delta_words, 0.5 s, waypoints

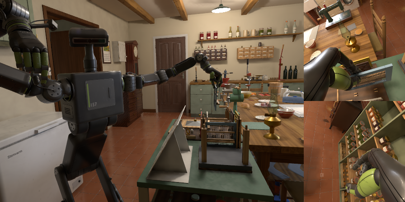R -311 26 564, 0 100 0, 72 0 -69, 22, tips 15 21 124, 15 72 125, 6 43 74, -10 40 66, -21 39 60. L 419 154 1349, -6 97 -24, -100 -5 6, 1, tips 14 -36 125, 24 -51 126, 7 -54 125, -10 -42 56, -22 -42 51. Base. Camera 514, -1 17 99, 100 4 0

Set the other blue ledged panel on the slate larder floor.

R right 0 tipaway 0t500500500i500500500m500500500r500500500l500500500 L left 27 up 13 near 142 tipaway 1 ccw 27 tipright 1 close 1t504485495i499503498m499506497r500499500l501500500 B500500500
